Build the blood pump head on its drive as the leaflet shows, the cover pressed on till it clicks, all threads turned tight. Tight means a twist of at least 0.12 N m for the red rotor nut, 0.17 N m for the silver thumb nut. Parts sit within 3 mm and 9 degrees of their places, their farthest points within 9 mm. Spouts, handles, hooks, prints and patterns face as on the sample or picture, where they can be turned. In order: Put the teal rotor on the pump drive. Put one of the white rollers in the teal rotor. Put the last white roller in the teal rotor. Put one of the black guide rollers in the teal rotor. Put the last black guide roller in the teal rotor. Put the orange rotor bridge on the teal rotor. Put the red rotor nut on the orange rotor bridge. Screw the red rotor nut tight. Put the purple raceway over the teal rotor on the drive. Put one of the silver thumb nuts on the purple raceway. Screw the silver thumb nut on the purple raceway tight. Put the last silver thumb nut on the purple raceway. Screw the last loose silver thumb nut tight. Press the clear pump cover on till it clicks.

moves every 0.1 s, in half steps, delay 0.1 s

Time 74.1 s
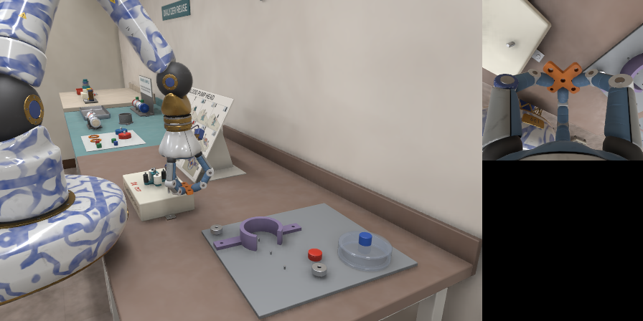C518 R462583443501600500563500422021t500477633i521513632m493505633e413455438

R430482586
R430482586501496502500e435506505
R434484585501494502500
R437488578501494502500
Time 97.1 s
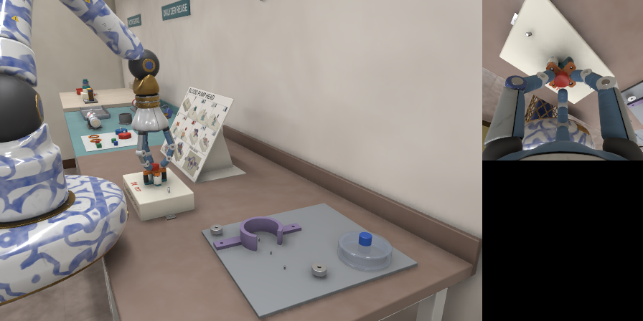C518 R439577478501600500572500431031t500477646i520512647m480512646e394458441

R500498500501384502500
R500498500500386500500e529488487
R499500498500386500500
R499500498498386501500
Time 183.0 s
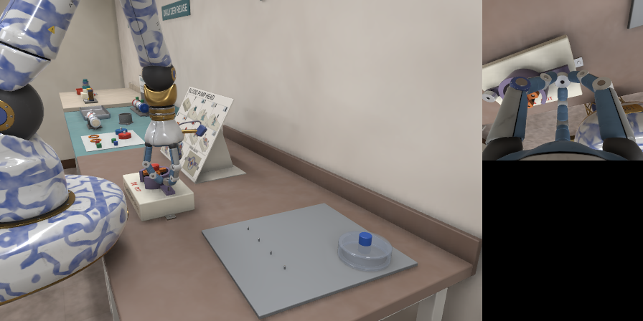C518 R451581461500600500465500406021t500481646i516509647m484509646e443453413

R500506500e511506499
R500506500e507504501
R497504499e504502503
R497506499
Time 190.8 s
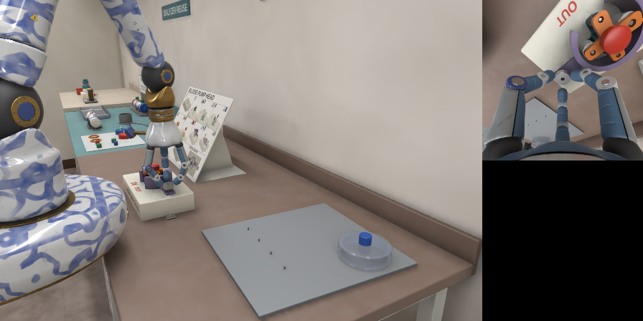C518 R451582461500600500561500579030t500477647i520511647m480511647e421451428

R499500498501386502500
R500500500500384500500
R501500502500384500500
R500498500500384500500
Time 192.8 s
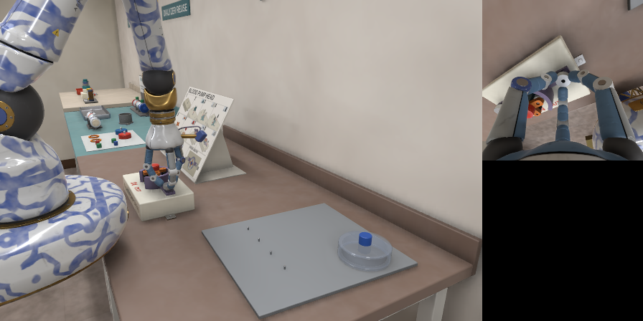C518 R451584461500600500438500422021t500482647i517509647m484510647e445455414

R500502500500616500500t500507497i491496496m507495496
R500500500500616500500t500509497i489496495m509494495
R498500501500616500500t500508497
R498500501499616498500t500506497i492497496m506495496
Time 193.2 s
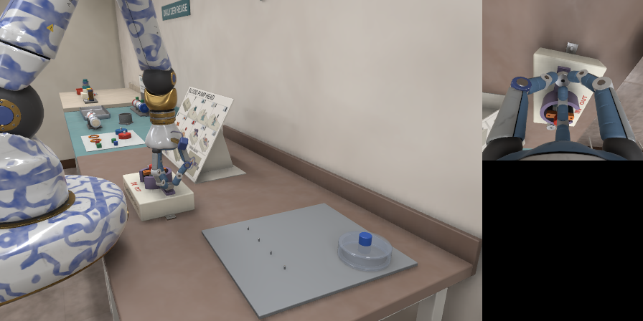C518 R451584461500600500400500495019t500483646i516508646m485509646e439453417

R498500501499616498500t500505498i493498497m505496497
R498502501500616500500
R500500500500614500500
R501500502500616500500
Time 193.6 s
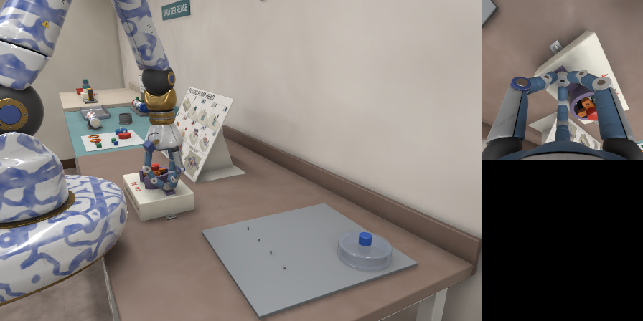C518 R451584461500600500429500571019t500482647i516508646m484509646e434452421

R499500503500614500500
R500500500500614500500
R500502500500616500500
R500500500500614500500e473500521
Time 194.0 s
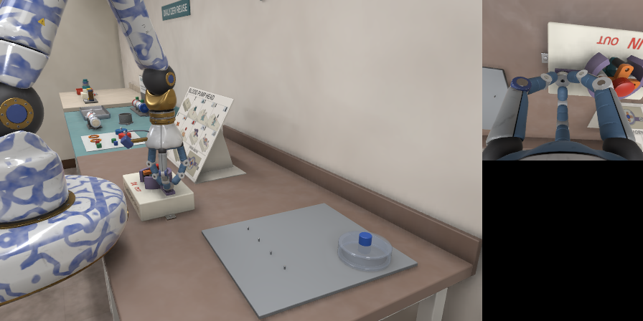C518 R451584461500600500505500600019t500482647i516508646m484509646e429452424

R501500502500614500500
R499502503499614498500
R500500500499616498500
R500500500500614500500
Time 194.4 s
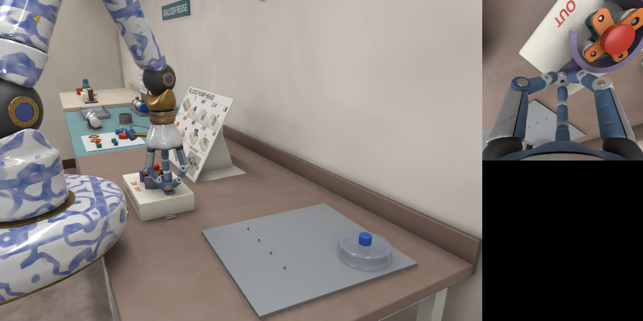C518 R451584461500600499578501563019t500482646i515508646m484509646e424452429

R500502500502614499500
R500500500500616500500
R500500500500614500500
R500502500500616500500
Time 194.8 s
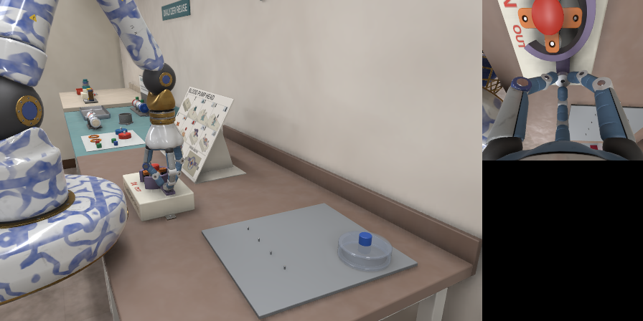C518 R451584461499600500599501484019t500483646i515509646m484509646e419452432

R499502498499614498500
R499500498499614498500i494498498m505495498
R498500501500614500500
R497502499500616500500
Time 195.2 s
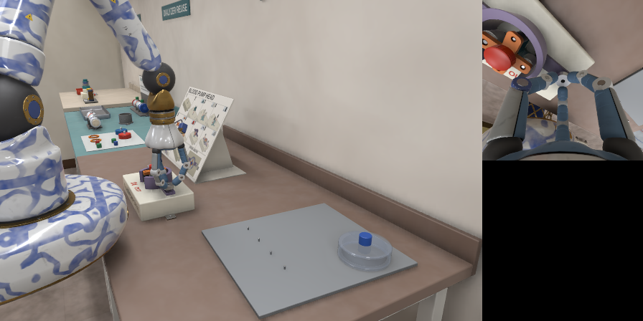C518 R451584461500600500555500417019t500483646i515509646m484509646e414454435

R499502498500616500500
R497502499500614500500
R497502499500616500500e459520529
R497502499498616501500i492499497
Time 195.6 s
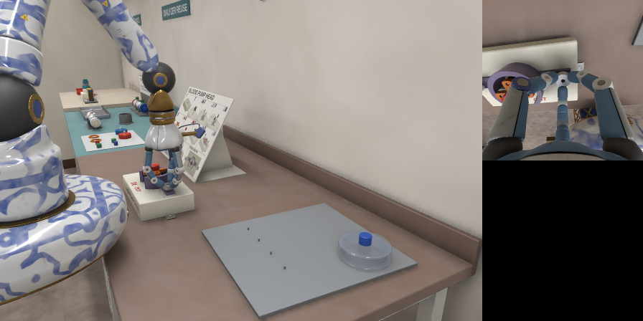C518 R451584461500600501474501403019t500483646i516508646m485509646e408456439

R498500501498590501500e460522528
R498502501500544500500
hold
R498502501500500500500
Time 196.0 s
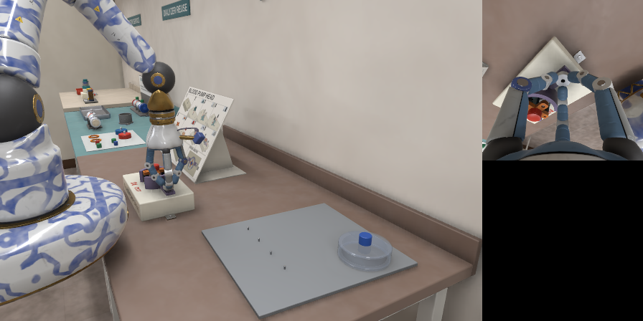C518 R451584461500600500430501429019t500483646i515509646m485509646e400460444

hold
hold
R497496499t500502499i496499499m502498499
R497492499500492500500t500501500i499500500m501500500
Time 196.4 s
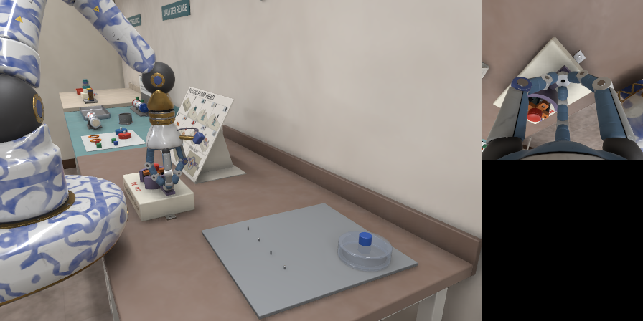C518 R451584461500600500429501429019t500483646i515509646m485509646e400460444

R498494501500454500500t500499500i501501500m499501500
R498496501498416501500t500497500i503501500m497502500
R500496500498396501500t500493500i506503500m494503500
R500496500500392500500
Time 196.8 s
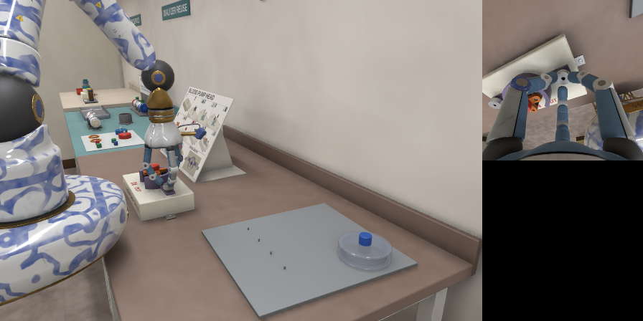C518 R451583461500600500463500407021t500482646i516509646m484509646e402458442

R500498500500392500500
R502500499500392500500m498501501
R500500500501392502500
R499498498501392502500
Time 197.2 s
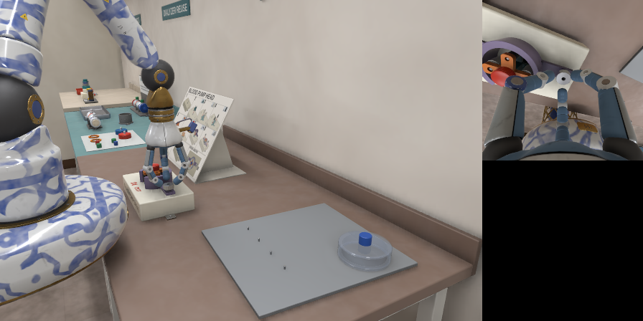C518 R451582461500600500540500408030t500477646i520512646m480511646e409454437

R499498498500392500500
R500500500500392500500
R500500500500394500500
R500500500500392500500
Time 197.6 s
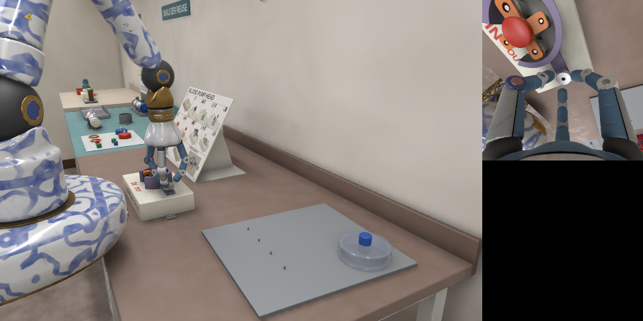C518 R451582461500600500593500463031t500477646i520512646m479511647e415452432

R500498500500392500500
R500498500498394501500
R502500499498392501500
R502500499501392502500e518498491
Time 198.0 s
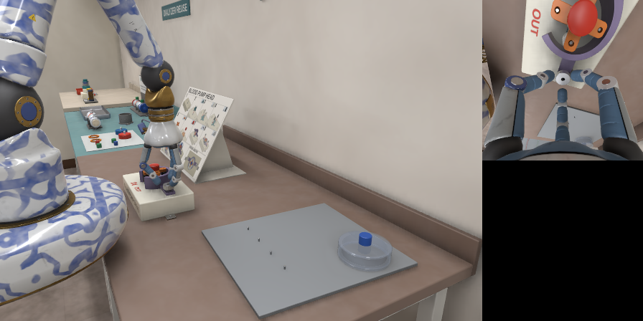C518 R451582461500600500592500539031t500477646i520512646m479511647e419451429

R500500500501394502500
R498500501500392500500
R500500500500392500500
R502498499500392500500
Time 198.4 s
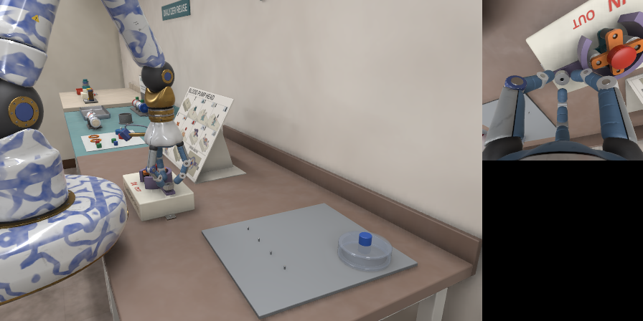C518 R451582461500600500538500592031t500477646i520512646m479511647e423451427

R500500500500392500500
R500502500500392500500
R500502500498394501500
R500502500500392500500
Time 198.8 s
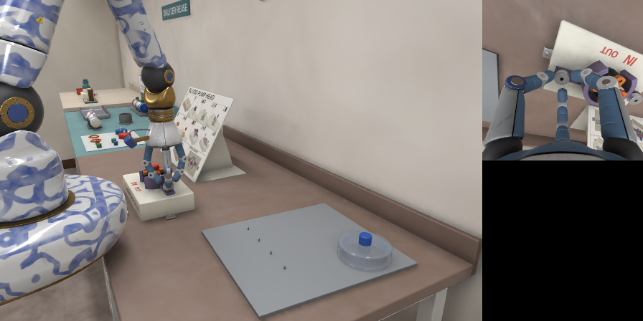C518 R451582461500600500461500592031t500477646i520512646m479511647e428451424

R500502500500392500500
R499504498500400500500t500502501i498499501m503499500
R500506500500436500500t500504501i497498501m505498500
R500506500500484500500t500504500i496498500
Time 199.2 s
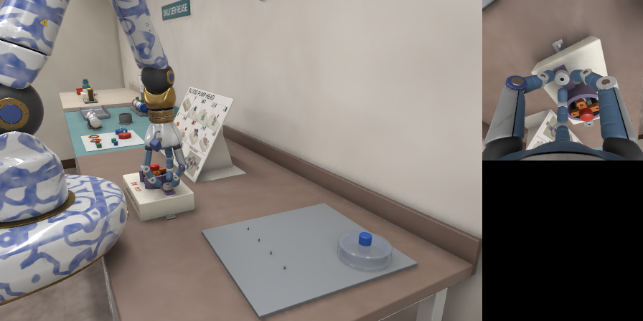C518 R451583461500600500410500543029t500478647i520511647m480511647e432451421

R500504500500540500500t500506500i495497500m505497500
R500502500500584500500t500504500i495497500m505497500
R499500498500604500500t500501500i495497500m500499500
R499500498500608500500t500504498i497498498m504497498
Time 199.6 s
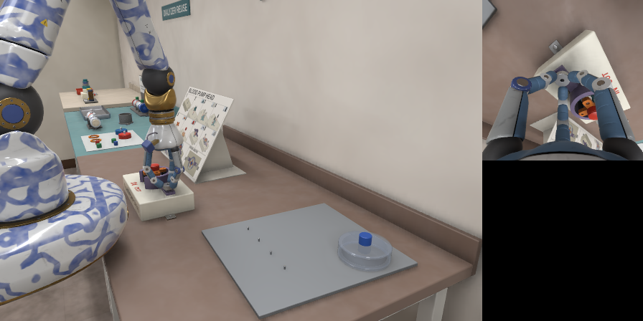C518 R451584461500600500430500571021t500481648i516509648m484510648e432452423

R499502498500610500500t500507497i493496496m508495496
R499502498500608500500t500510495i491494494m512493493
R499502498500606500500t500509496
R499502498500608500500t500506498i494496497m508494496
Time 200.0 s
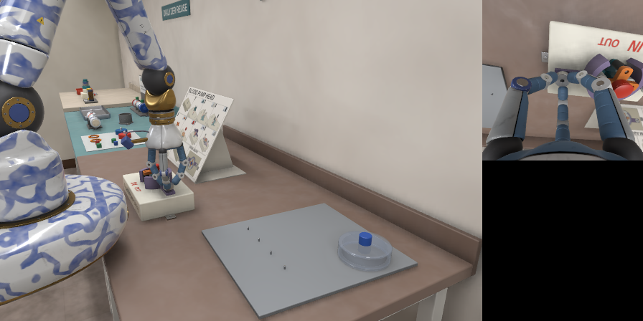C518 R451584461500600500501500600019t500483646i514509646m485510647e428452425

R497500499500606500500e474502518
R497500499500608500500
R497502499500608500500
R500502500500606500500
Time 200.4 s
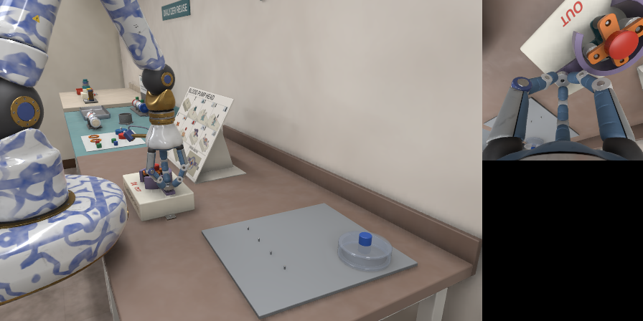C518 R451584461500600500572500570019t500483647i514509647m484510647e423452429

R500502500500606500500
R497502499500608500500
R497502499500608500500
R499502498500610500500
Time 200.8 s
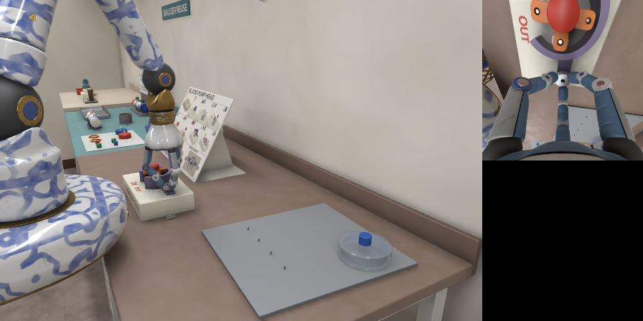C518 R451584461500600500600500499019t500483647i515509647m485510647e418452432

R500502500500606500500
R498502501500606500500
R498502501500608500500e466510522
R500502500500610500500
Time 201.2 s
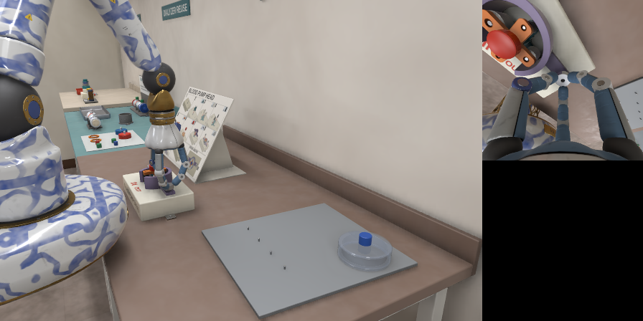C518 R451584461500600500571500429019t500483647i515509647m485510647e413454435

R500502500500606500500
R499502498500606500500
R500502500499608498500
R500502500499610498500
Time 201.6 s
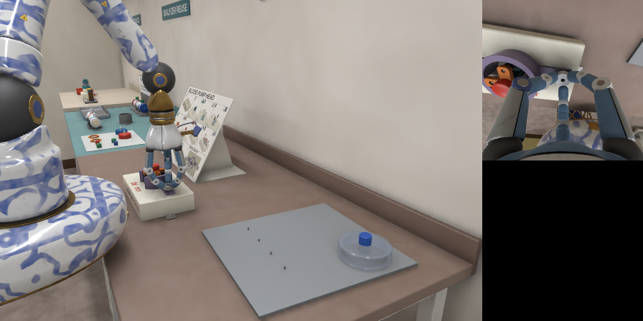C518 R451584461500600501501501400018t500483647i516508647m486510647e407456440

R500502500500608500500i491498496m505494497
R501502497500600500500
R499504498500564500500
Rt500504498i493499498m505494497
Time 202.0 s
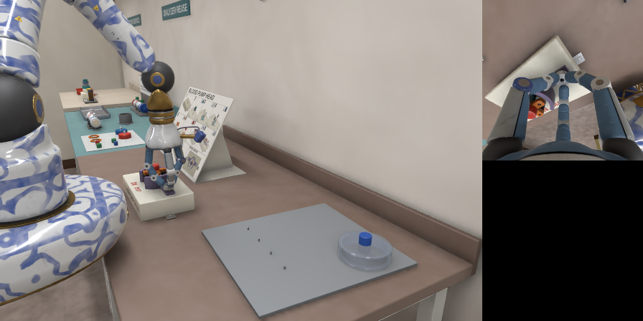C518 R451584460500600500434501425013t500486646i514505645m488510646e400459444

R500506500498504501500t500504498i492499497m506493496
hold
hold
R500502500t500504498i492498497m507493496
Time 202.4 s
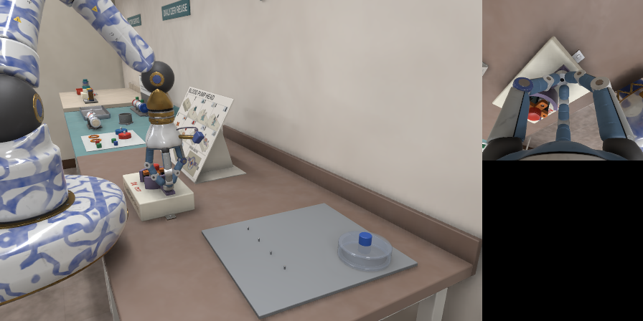C518 R451584460500600500430500429012t500487645i514505645m489510646e399460445

R500498500500492500500t500501499i495500498m503495497
R500496500500458500500t500495501i502504501m496499500
R500496500500418500500t500490502i506507502m492502501
R501496502501398502500i508507502m491504502e527482479
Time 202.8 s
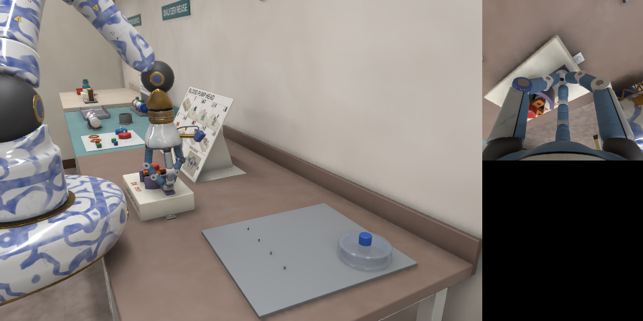C518 R451583460500600500446500416014t500485645i514507645m487508645e400459444

R500496500501396502500i506504501
R500498500500394500500m497502500
R500498500500394500500
R500500500500394500500
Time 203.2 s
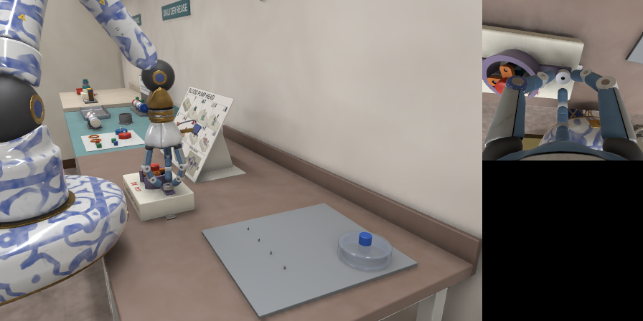C518 R451583461500600500518500402031t500477647i520512647m480512647e406456439

R500500500500394500500
R502500499500394500500
R500498500500394500500
R500500500500398500500
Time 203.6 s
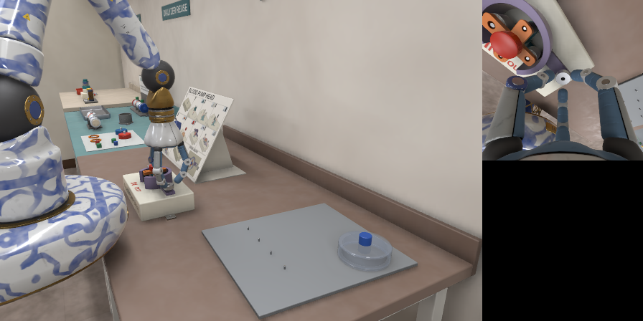C518 R451583461500600500582500442031t500477647i521512647m480512646e412453435

R500502500500396500500
R500502500498394501500
R500502500499394503500
R500502500501394502500
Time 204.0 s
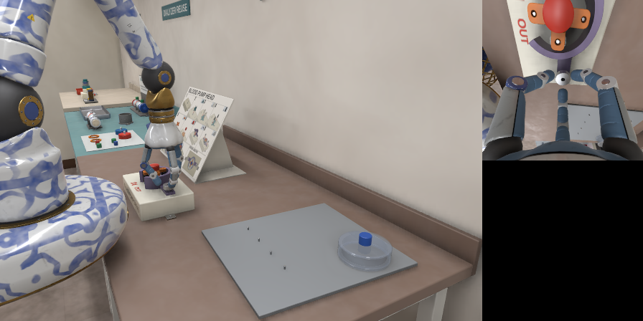C518 R451583461500600499599500515031t500477647i521512647m480512646e417452431

R502504499500402500500
R500508500500438500500
R500512500t500503500i497499500m501499501
R500510500t500506500i495498500m503498501
